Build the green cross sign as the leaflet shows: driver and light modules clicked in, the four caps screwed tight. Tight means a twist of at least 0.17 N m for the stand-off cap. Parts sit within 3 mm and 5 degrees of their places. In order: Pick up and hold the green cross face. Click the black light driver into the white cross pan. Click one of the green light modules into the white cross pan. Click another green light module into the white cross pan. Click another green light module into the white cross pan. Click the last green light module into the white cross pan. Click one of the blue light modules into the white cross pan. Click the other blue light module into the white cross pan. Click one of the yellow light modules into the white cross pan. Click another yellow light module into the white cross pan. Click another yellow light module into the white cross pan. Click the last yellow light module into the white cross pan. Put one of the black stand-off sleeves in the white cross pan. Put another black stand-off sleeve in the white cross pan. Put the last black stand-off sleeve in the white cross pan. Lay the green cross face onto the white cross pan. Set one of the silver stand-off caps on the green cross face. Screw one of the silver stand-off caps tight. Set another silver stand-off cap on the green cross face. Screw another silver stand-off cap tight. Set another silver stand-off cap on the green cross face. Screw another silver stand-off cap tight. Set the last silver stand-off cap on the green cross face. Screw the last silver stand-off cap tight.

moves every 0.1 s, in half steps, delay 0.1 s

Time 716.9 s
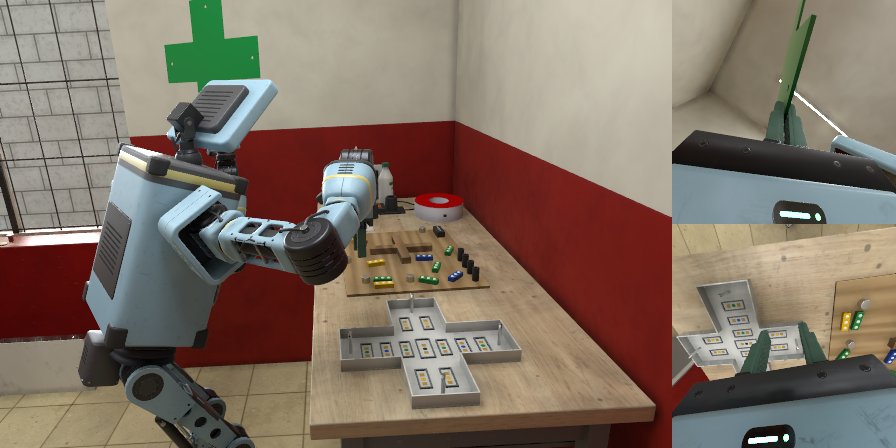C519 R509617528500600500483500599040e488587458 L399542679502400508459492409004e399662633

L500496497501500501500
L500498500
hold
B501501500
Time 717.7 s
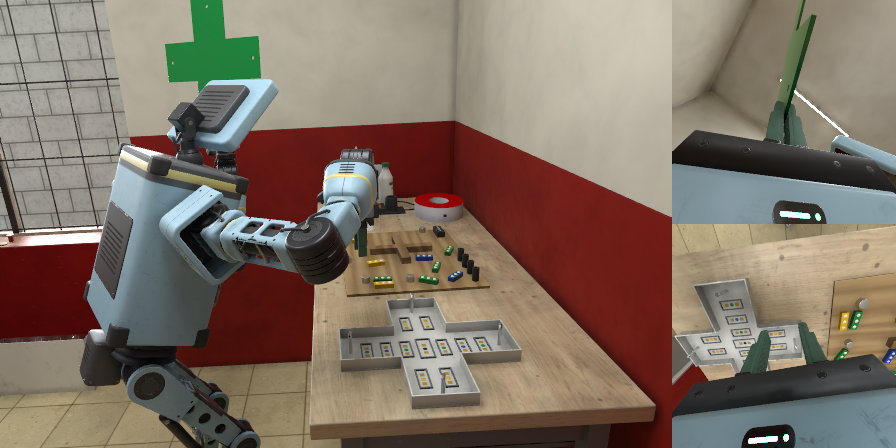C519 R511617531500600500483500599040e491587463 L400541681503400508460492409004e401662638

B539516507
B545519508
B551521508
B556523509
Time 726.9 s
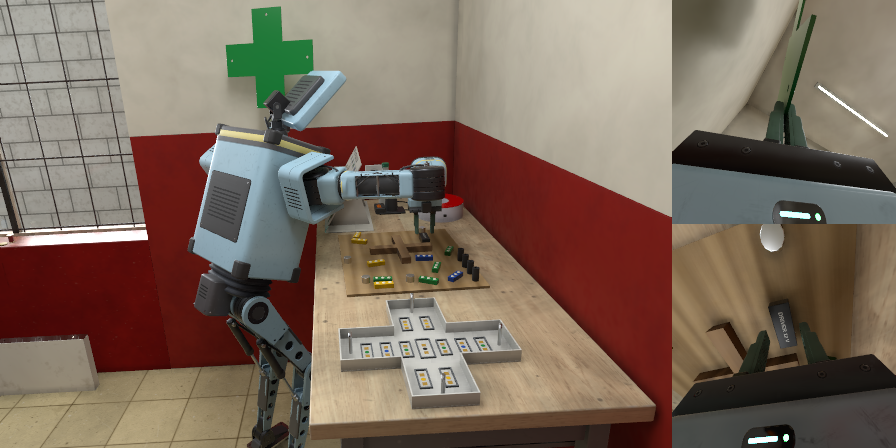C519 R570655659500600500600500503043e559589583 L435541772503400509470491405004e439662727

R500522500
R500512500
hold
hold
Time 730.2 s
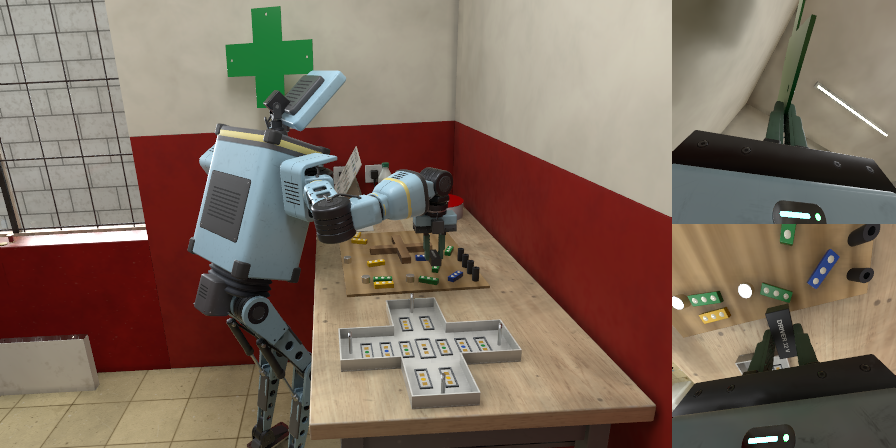C519 R562639560500600501600500505027e492595528 L435542772503400509470491405004e439663728

R491498390e459502496
R486500393e463500497
R482502393e468498499
R478502392e470498500
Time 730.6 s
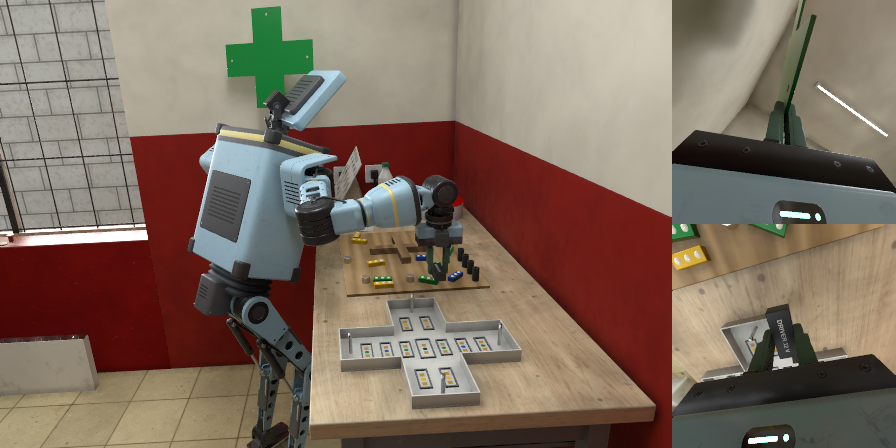C519 R559639536500600501600500505027e483595528 L435542772503400509470491405004e439662727

R474498392e472498500
R468498395e477498500
R465500398e483496500
R462502401500498500500e485496501
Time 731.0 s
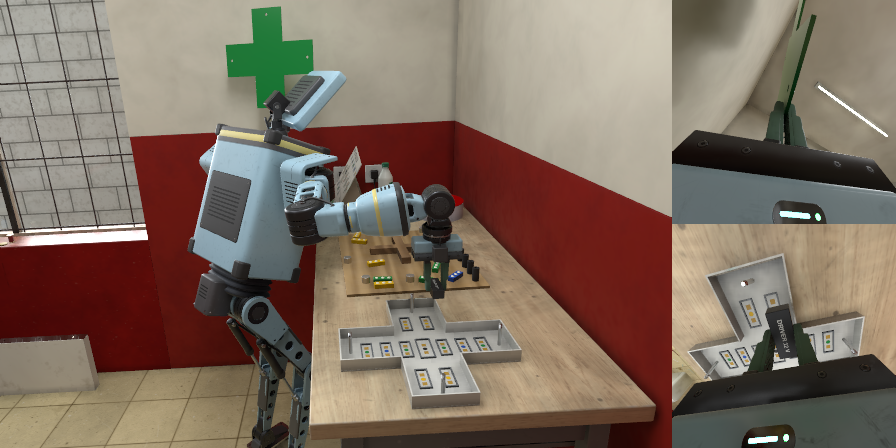C519 R553639513500600501600500505027e478595528 L435541771503400508470491405004e439662727

R460508406e487498501
R464520423e489504500
R472536443e494512500
R483552464e496520500
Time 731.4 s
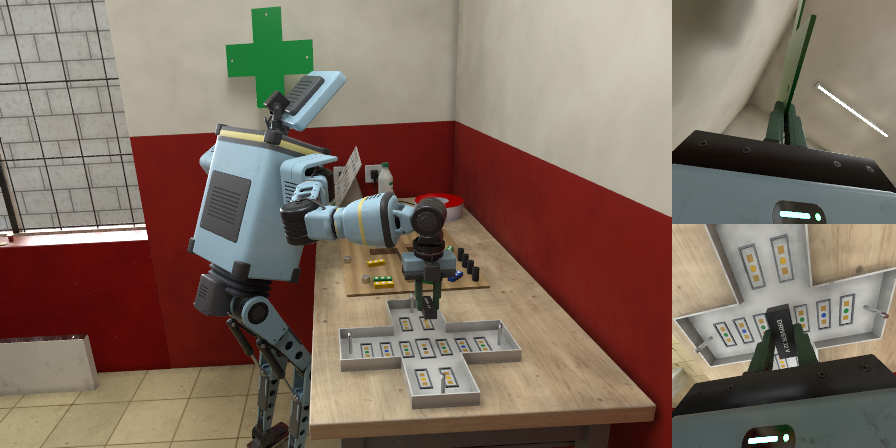C519 R545643496500600501600500506027e475596528 L435541771503400508470491405004e439662727

R492558482e497524501
R498550495e497520501
R500536500e497516501
R500518500e500508500
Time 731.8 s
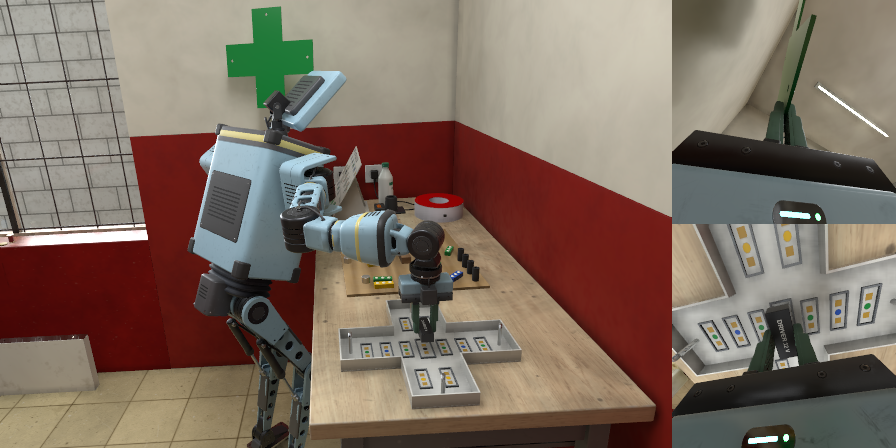C519 R544654493500600500600500506027e475600528 L435541771503400508470491405004e439662727

R500506500e500502500
Re500500500
hold
hold
hold
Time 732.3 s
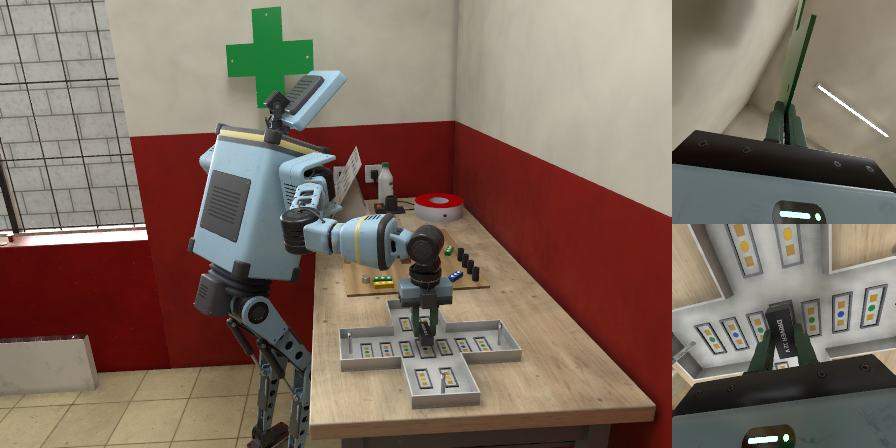C519 R544654493500600500600500506027e475601528 L435541771503400508470491405004e439662727

R503514497500502500500
R504526495
R502524494
R500514496
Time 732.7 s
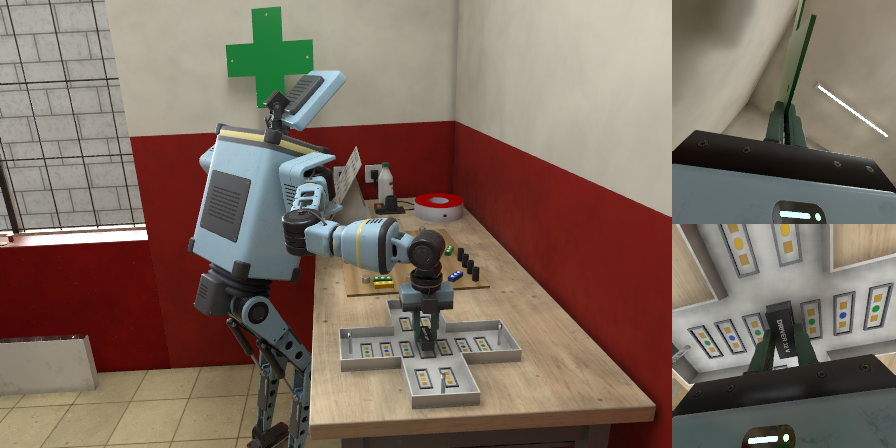C519 R544658493500600500600500505027e476602528 L435541771503400509470491405004e439662727

R500508496
R500510496
R501520498
R500530500
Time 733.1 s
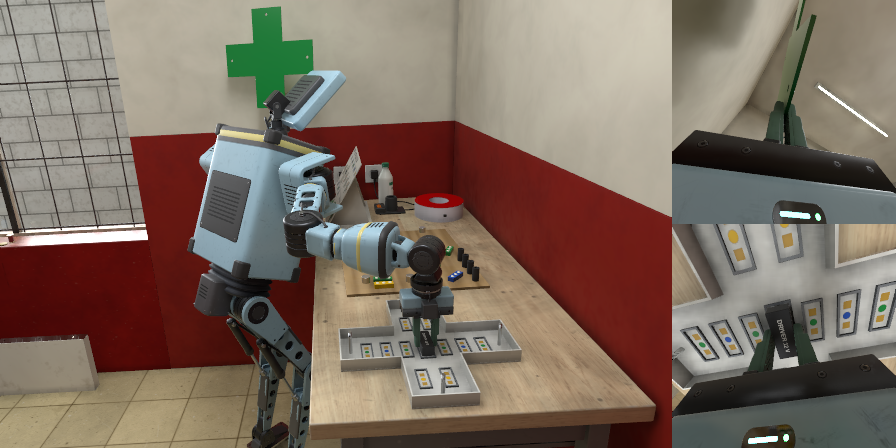C519 R544661492500600500600500505027e476603528 L435541772503400509470491405004e439662727

R499532502e501522503
R500538500e501522503
R500540500
hold
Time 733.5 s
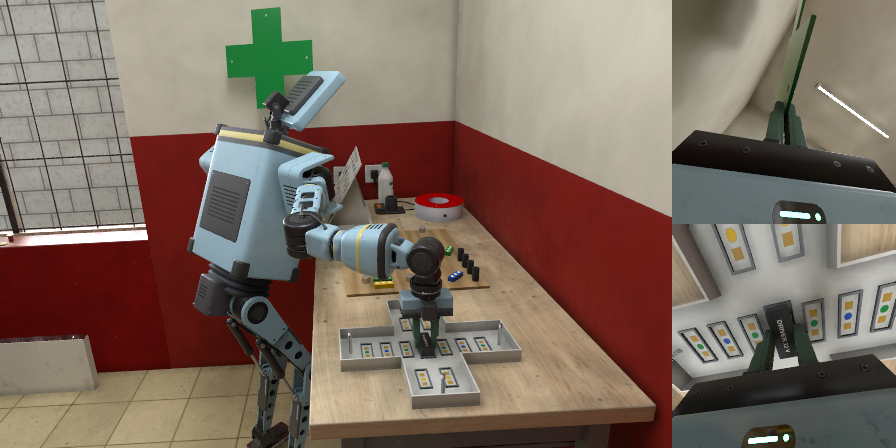C519 R544661492501600499600499505027e476604528 L434542772503400509470491405004e439662727

hold
hold
R500518500
R500500500
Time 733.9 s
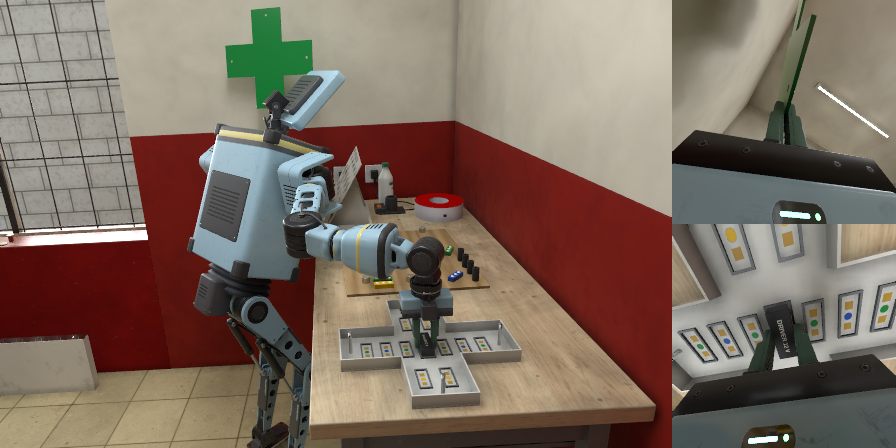C519 R544661492501600499600499505027e476604528 L434542772503400509470491405004e439662727

R500494500
hold
hold
R501494503502500501510
R499494502502500501509
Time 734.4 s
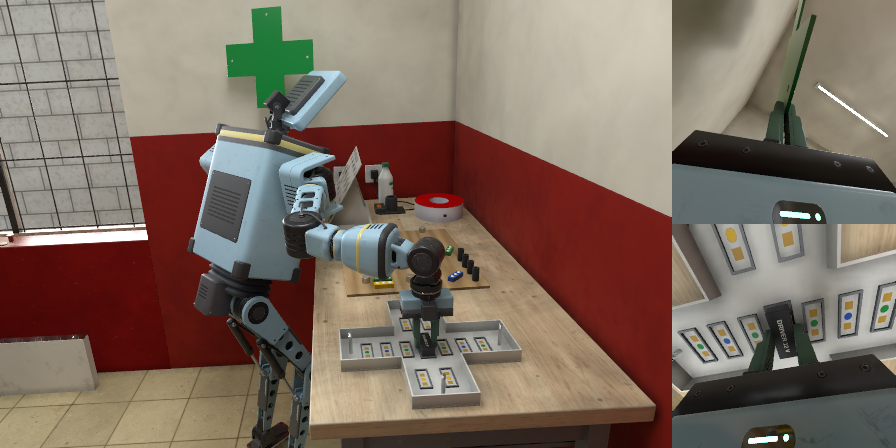C519 R544661492501600499600499505027e476603528 L435541771503400508470491405004e439662727

hold
hold
hold
hold
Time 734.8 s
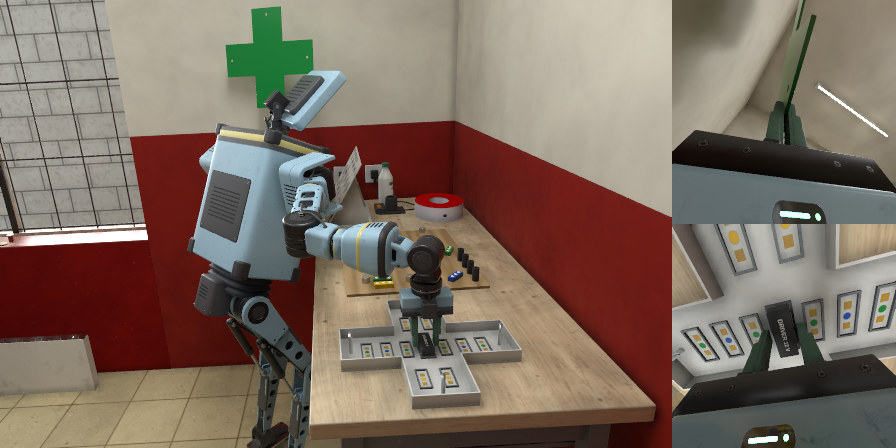C519 R544660492500600500600500505036e476603528 L435541772503400508470491405004e439662727

hold
R500484500
R500464500
R500446504500504500500e501482498
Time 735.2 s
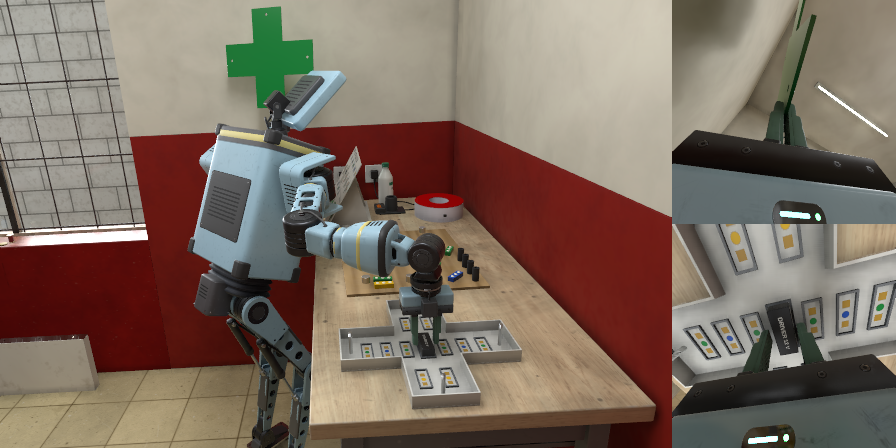C519 R544656492500600500600500505036e476601528 L435541771503400509470491405004e439662727

R502436511500510500500e498480499
R506438530500522500500e496478499
R510448548499534502500e489480500
R513470569500550500500e489492500
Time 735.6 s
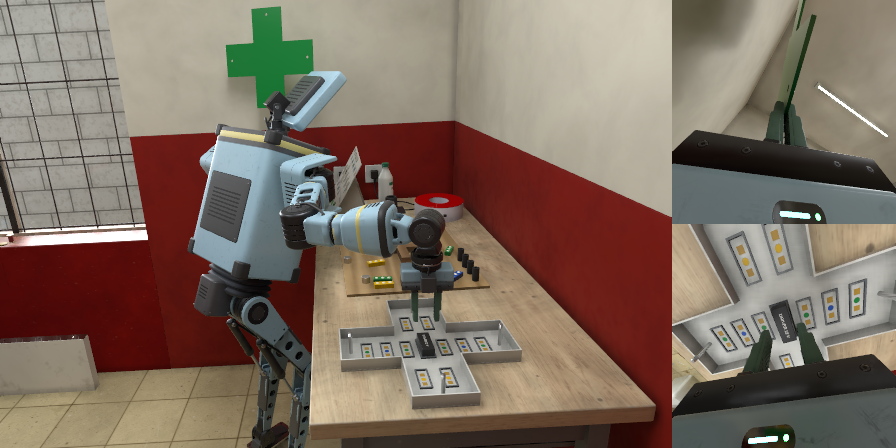C519 R546644498500600500599500489036e475597528 L435541771503400508470491405004e439662727

R516488583500562500500e491502501
R519496594500568500500e496506500
R520498597500570500497e500506500
R520502597500572500500e504508500
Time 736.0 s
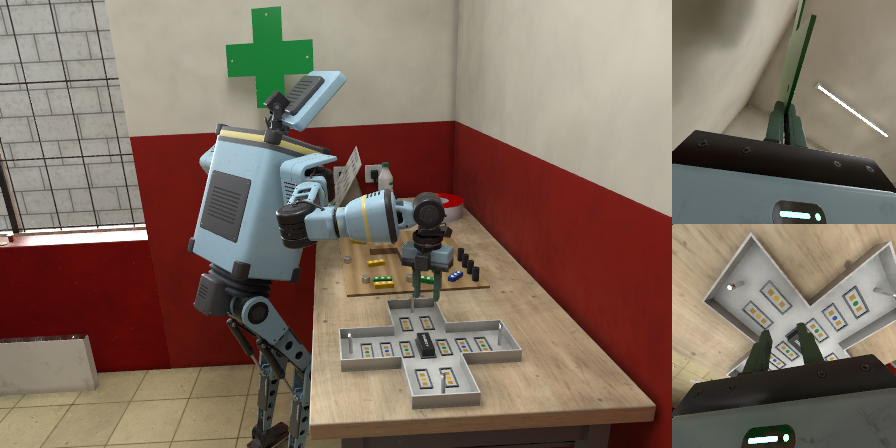C519 R549642518500600499583500444033e473597528 L435541771503400508470491405004e439662727

R519502599503572499500e515508499
R519500599503572499500e520506499
R520500597500572500500e530504498
R520500597500572500500e537502499
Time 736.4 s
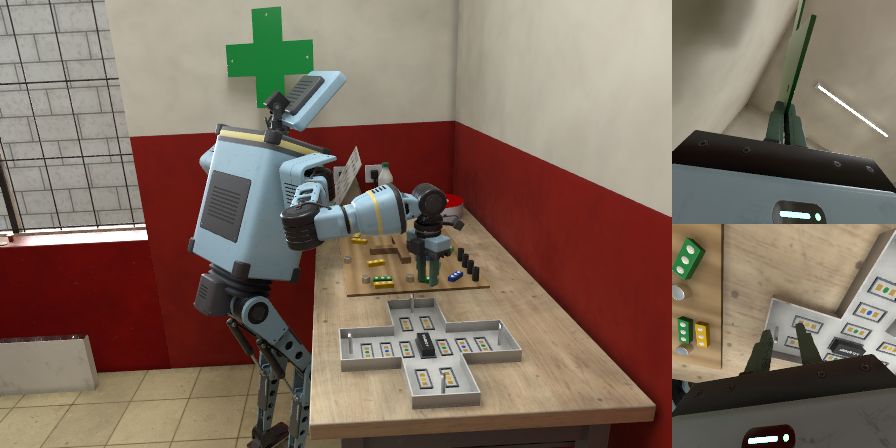C519 R553642540500600500543500410033e478598528 L435541771503400509470491405004e439662727

R519500599501572498500e540500500
R521500599501574498500e545480499
R520502597501572498500e552466502
R519508588502566501500
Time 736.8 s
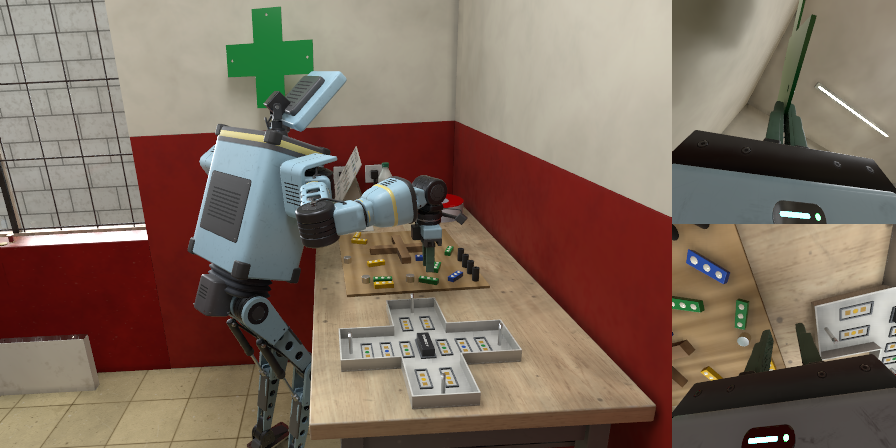C519 R557642561501600499491499400033e488595528 L435541771503400508470491405004e439662727

R516518578502558501500
R512528560501544498500
R509536540501530498500
R503534520502516501500
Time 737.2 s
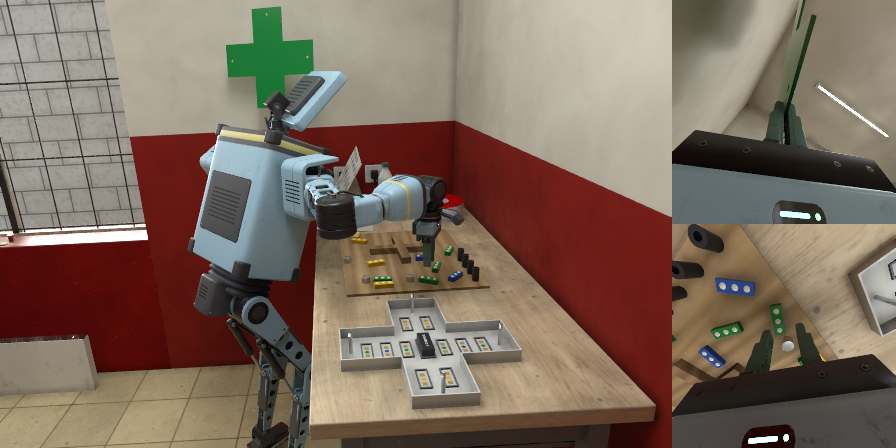C519 R560647575500600500458500409033e497593529 L435541772503400509470491405004e439662727

R502530507500506500500e506508500
R500518500
hold
hold
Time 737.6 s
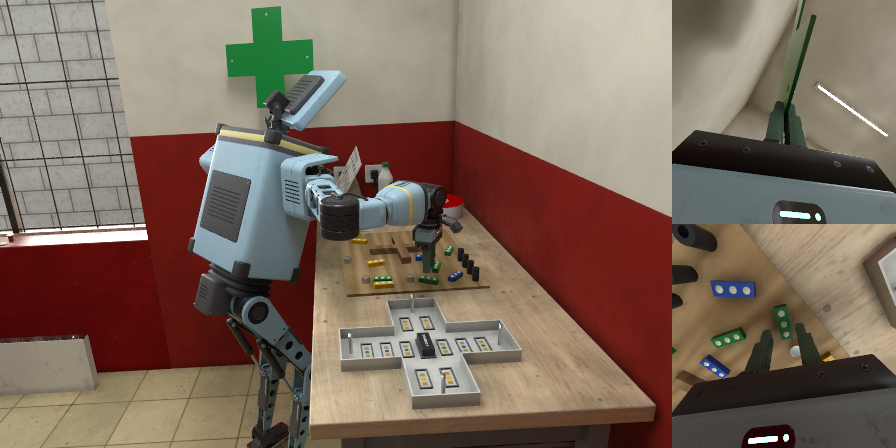C519 R560652576500600500455500410033e498594529 L435541771503400508470491405004e439662727

hold
hold
R502508501
R502516501500502500500
R500526500
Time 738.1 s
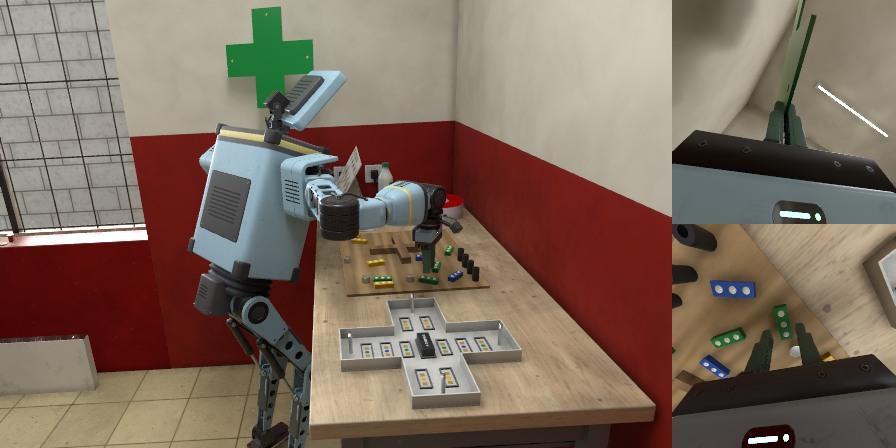C519 R560653576500600500455500410033e498594529 L435541771503400509470491405004e439662727

R500532500
R500530500
R500522500
R499512497
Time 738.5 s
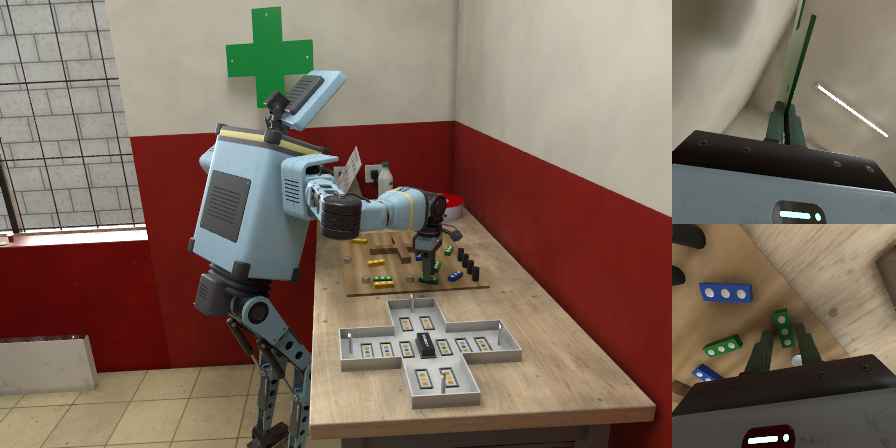C519 R560659576500600500455500411033e499594530 L435541771503400509470491405004e439662727

R501504498
hold
R500500500502500501467
hold
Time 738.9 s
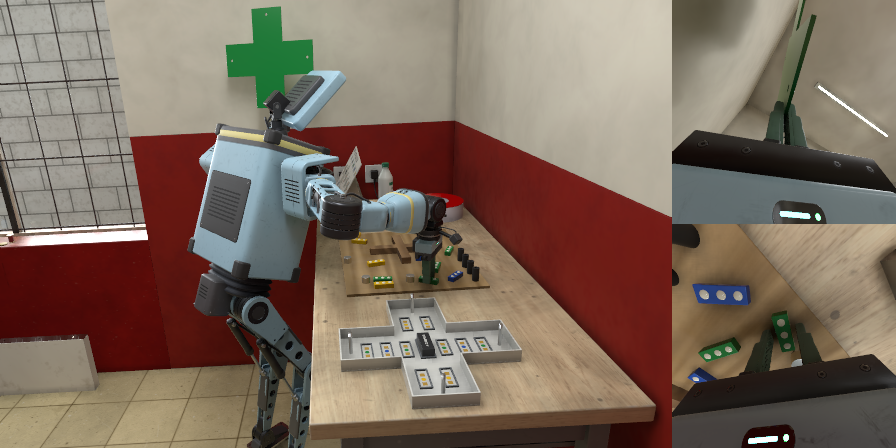C519 R560660576500600500455500411032e499594530 L435541771503400508470491405004e439662727

hold
hold
hold
hold
R500482500e494506498
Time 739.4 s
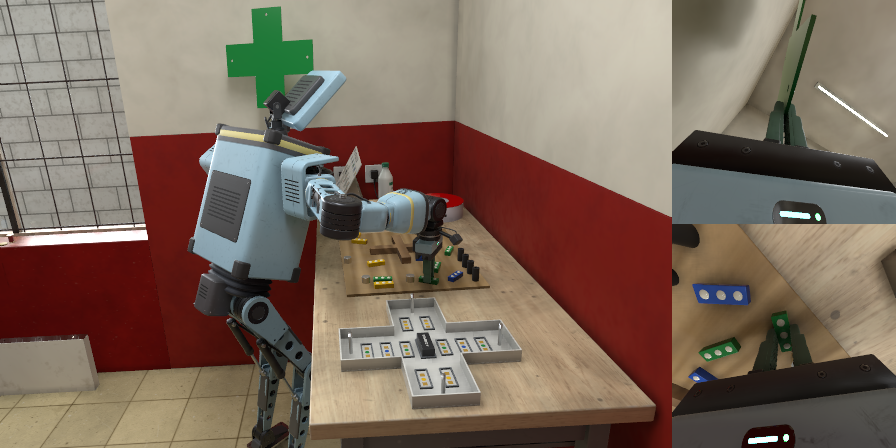C519 R560660576500600500455500411019e499594530 L435541771503400509470491405004e439662727

R500464500e492504497
R500444496500502500500e496498500
R500432489500504500500e492494499
R497432473500510500500e485496499
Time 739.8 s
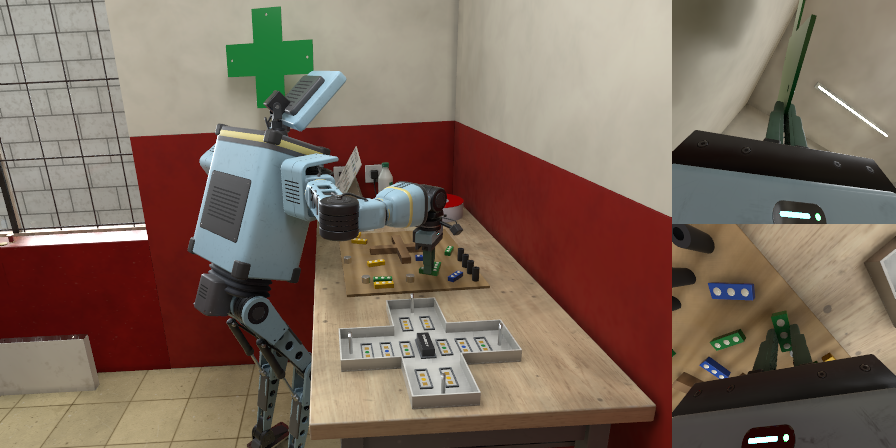C519 R560649575500600500454501411019e497594529 L435542772503400509470491405004e439662727

R496444452500518500500e475496497
R495464428500526500500e462496494
R493482410500532500500e455498494
R492494399500536500500e453498495
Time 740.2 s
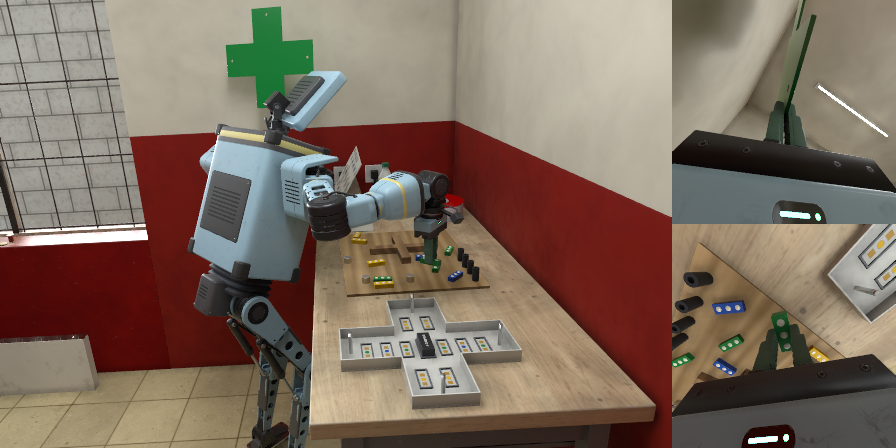C519 R559640560500600501438501421019e489593528 L435541771503400508470491405004e439662727

R494500394500538500500e460498498
R493500391498538499500e466498500
R493500391498538499500e477498500
R493500393498540499500e483498500
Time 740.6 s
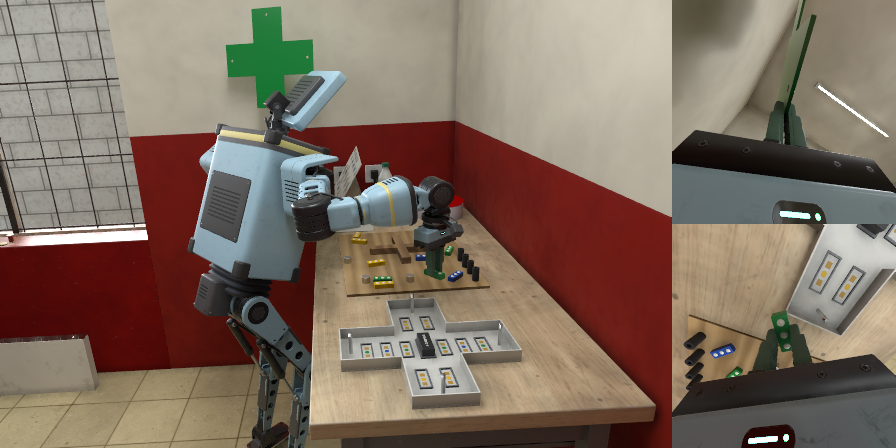C519 R558640537500600500418501442019e481593528 L435542772503400509470491405004e439662727

R493500393500540500500e494498500
R493502393500538500500e500498500
R493502393500538500500e506496500
R494502394497538501500e517496500
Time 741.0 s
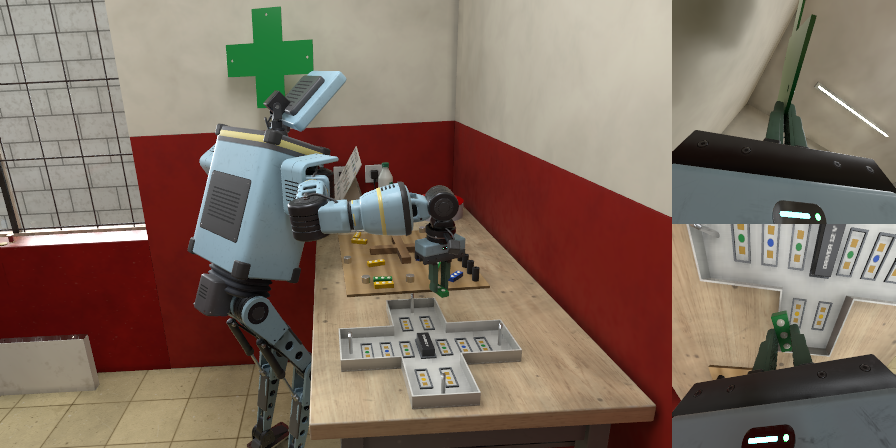C519 R556640513500600501405501469019e481593528 L435541771503400509470491405004e439662727

R495506398497536501500
R495518415498532499500
R496532435498524499500
R501546458498514499500
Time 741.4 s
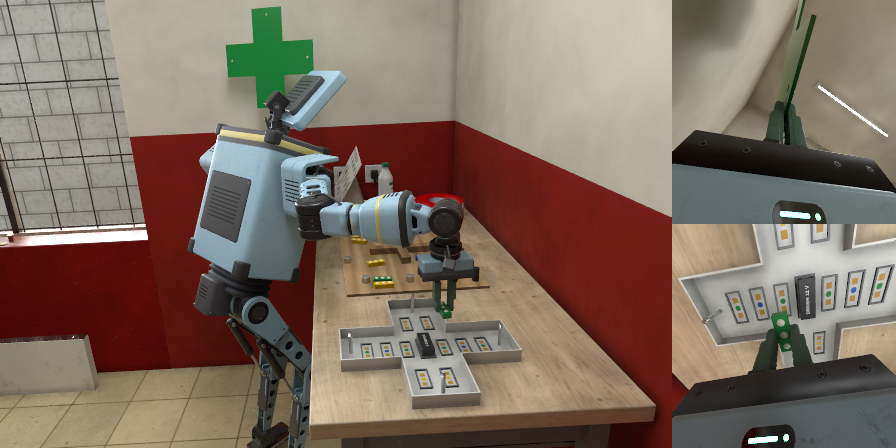C519 R555644495500600500400500492019e485593528 L435541771503400509470491405004e439662727

R502554477498508499500
R502546490
R501534498e502520501
R499518502
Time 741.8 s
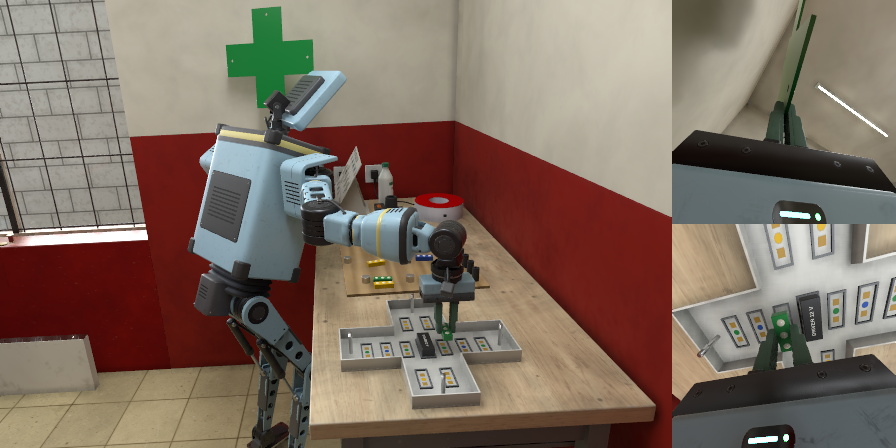C519 R555653491500600499400500496019e487597528 L435541771503400509470491405004e439662727

R499506502
hold
hold
hold
R500520500
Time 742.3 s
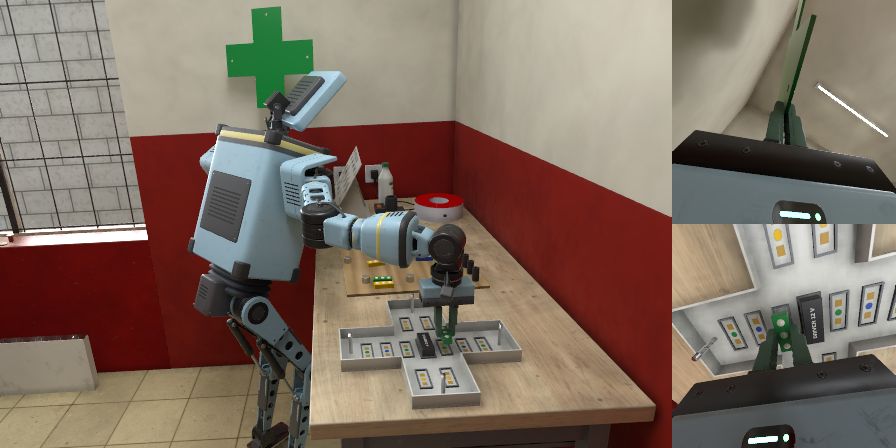C519 R555654492500600499400500495019e487598528 L435541771503400508470491405004e439662728

R500536500
R499530502
R499516504
R499508504
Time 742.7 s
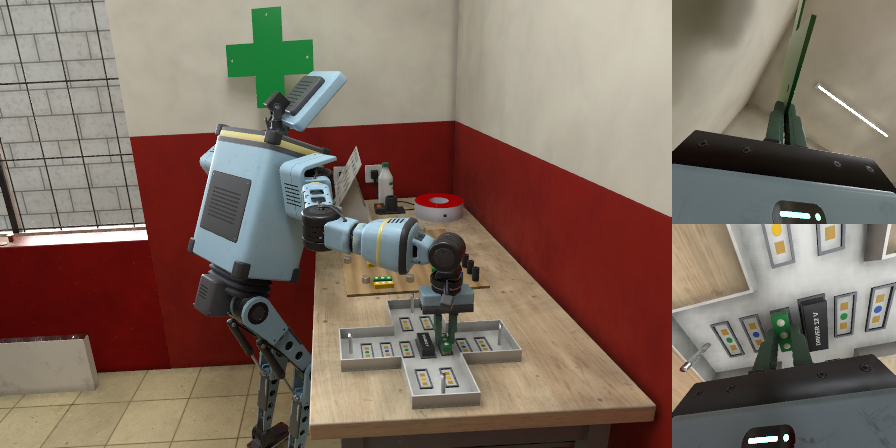C519 R555660492500600499400500495019e486600528 L435541771503400509470491405004e439662728

R499510502
R500520500
R501530498
R501538498
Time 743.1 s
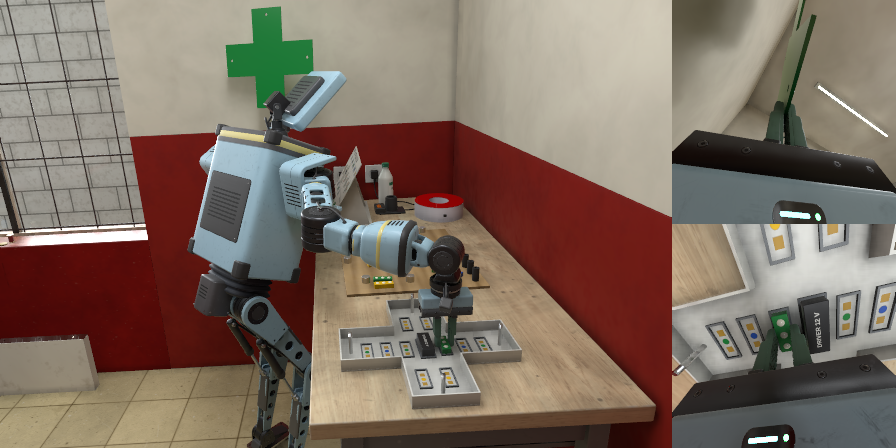C519 R555661493501600499400501495019e487600528 L434542772503400509470491405004e439662728

R501546498
hold
R501544498503500503500
hold
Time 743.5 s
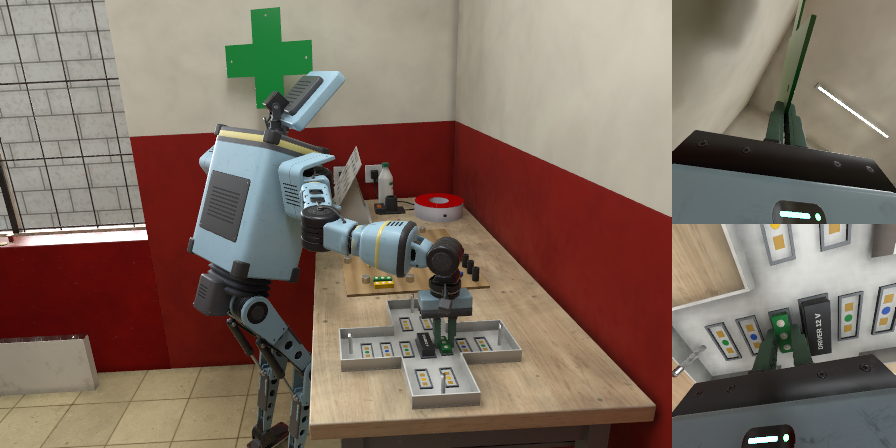C519 R555662493501600498400501495019e487601528 L434542773503400509470491405004e439662727

R504506495500500500500
hold
hold
hold
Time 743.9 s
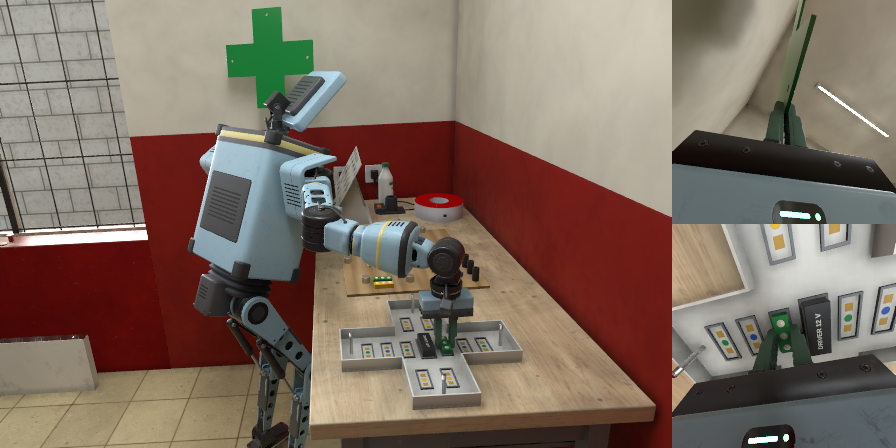C519 R556662492501600499400501496019e487600528 L435541771503400508470491405004e439662728

hold
hold
R503498499502500501500
R500488500504500501500
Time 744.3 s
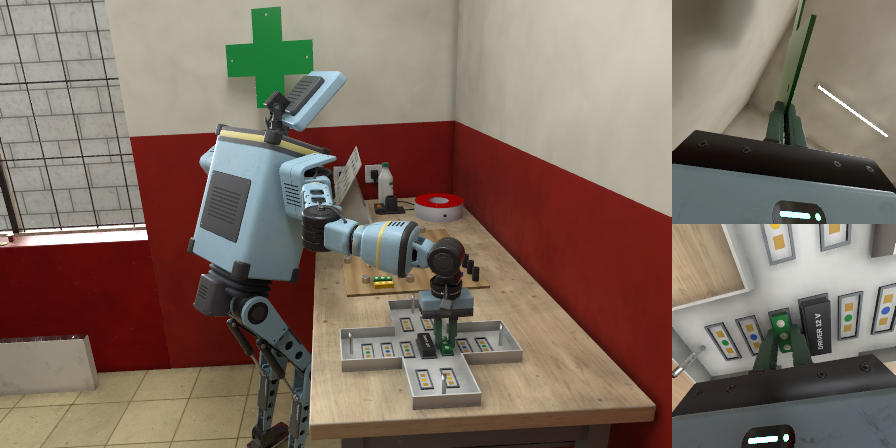C519 R556662492501600499400501496019e487600528 L435541772503400509470491405004e439662728

R500478500
R498472499
R498476499 L497500503
R498486499
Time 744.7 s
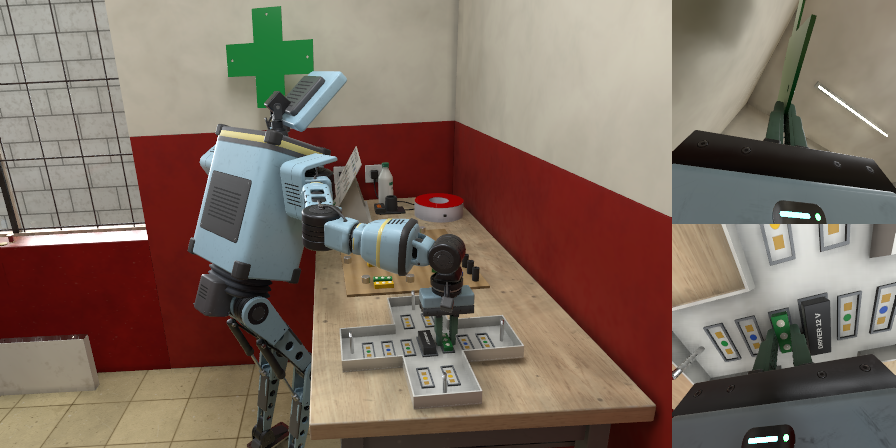C519 R556659492502600500400502496019e487599528 L435541771503400508470491405004e439662728

hold
hold
hold
hold
R499482497
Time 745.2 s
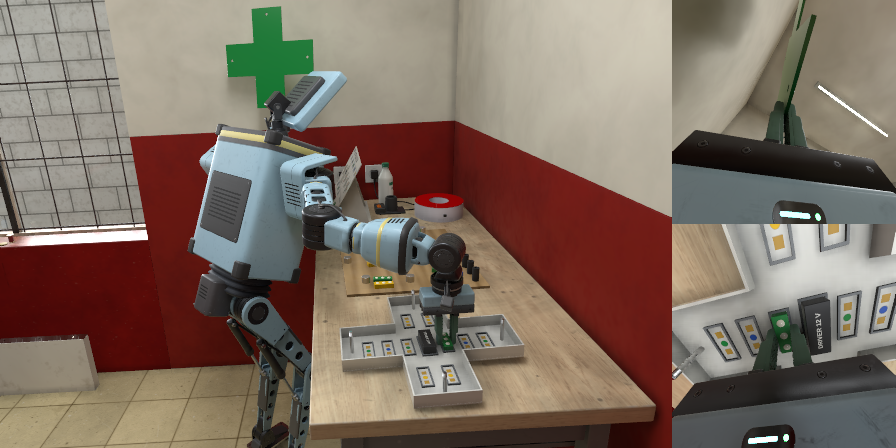C519 R556659491502600500400502496019e487599528 L435541771503400508470491405004e439662728

R500474496
R499482497
R499494504
R498502506
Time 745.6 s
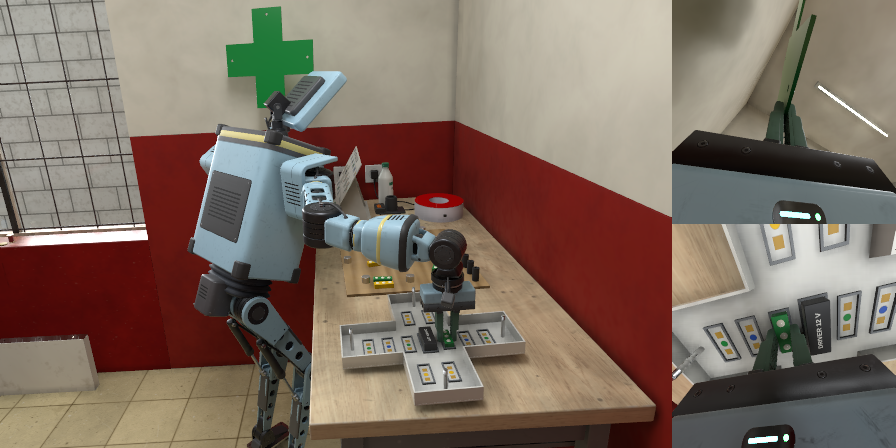C519 R556657491502600500400502496019e487598528 L435541771503400508470491405004e439662728

R499502504
R497512501e506510500
R498520499e508514501
R498522499e508510501
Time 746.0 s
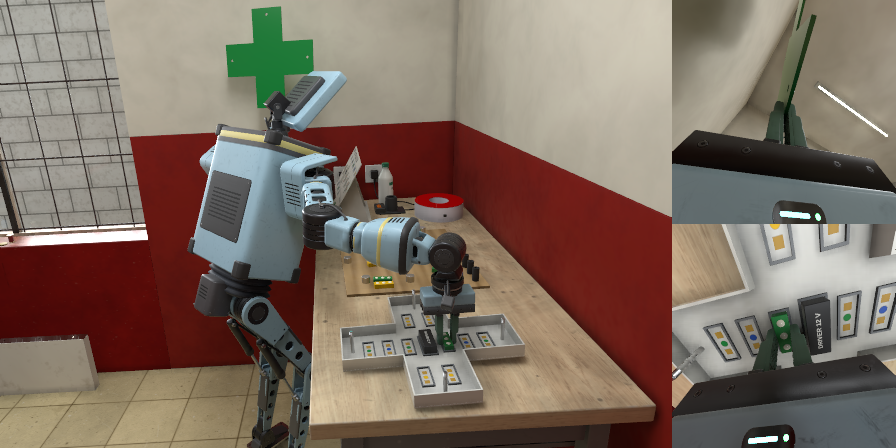C519 R556660491501600500400501496019e488600528 L435541771503400508470491405004e439662727

R499518502e502510501
R499514502
hold
hold
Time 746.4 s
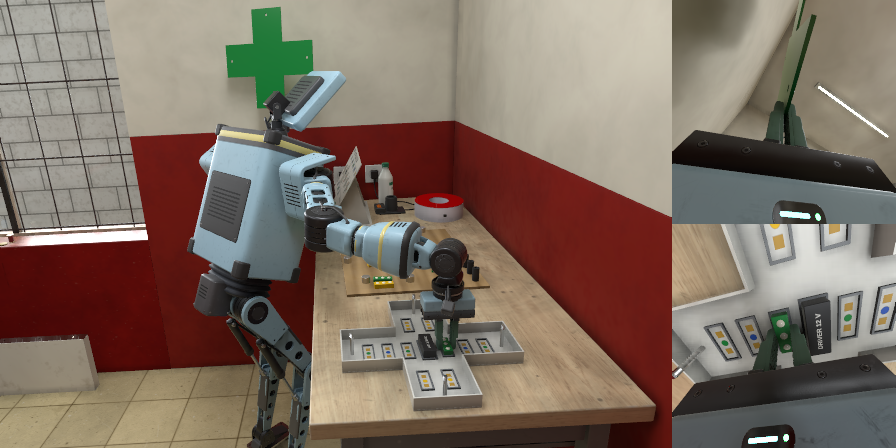C519 R556662491500600499400500496019e488600528 L434542772503400509470491405004e439662727

R499500502
R500488500
R500486500
R499486502
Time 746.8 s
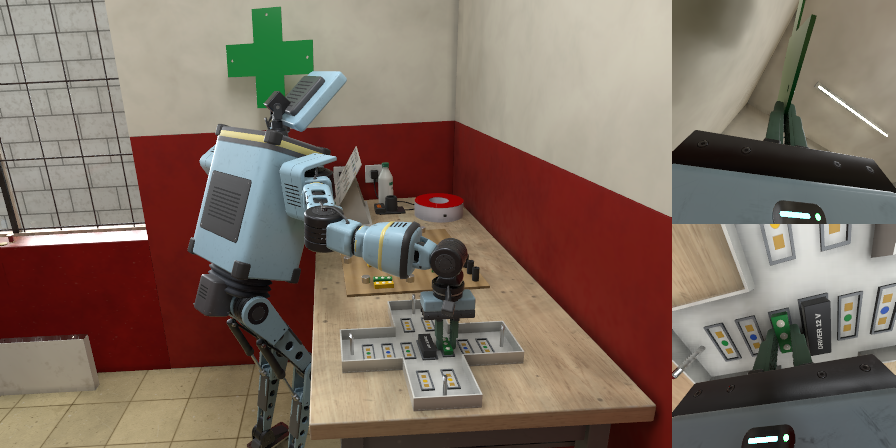C519 R556661491500600500400500496019e488600528 L435541771503400508470491405004e439662728

hold
hold
R499480502
R499468502
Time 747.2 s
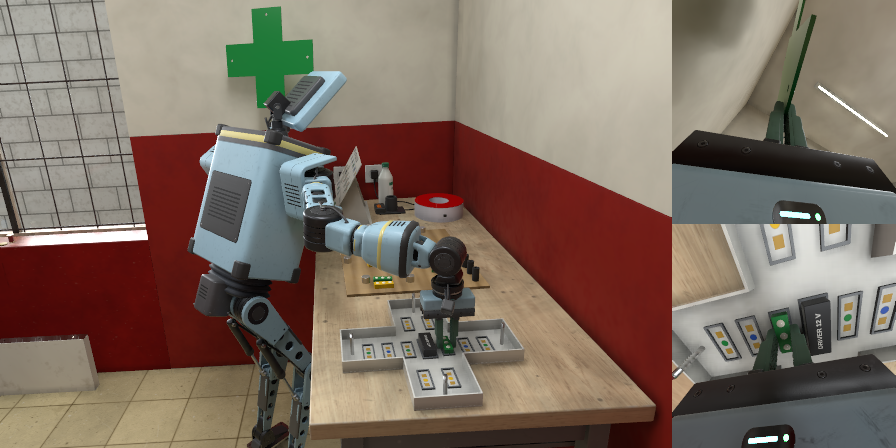C519 R556661491501600500400501496019e487599528 L435541771503400508470491405004e439662728

R498462499
R497464497
R499474497
R498486499
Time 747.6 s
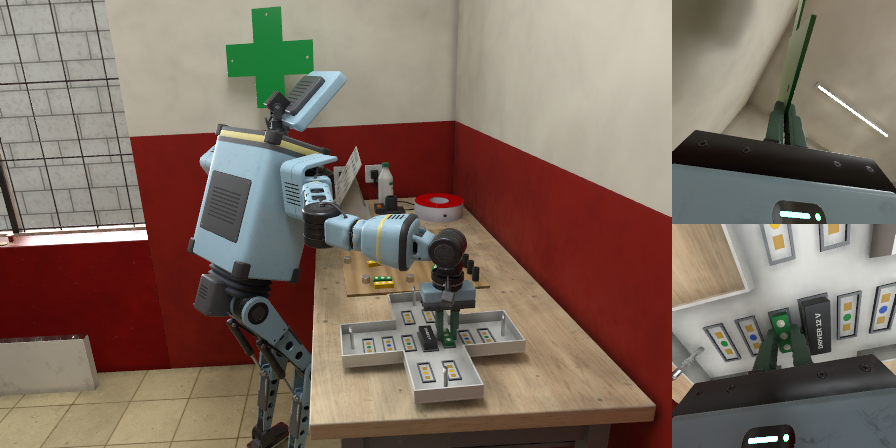C519 R556655491502600500400502496019e487597528 L435541771503400508470491405004e439662728

hold
hold
hold
R498482499
R500476496
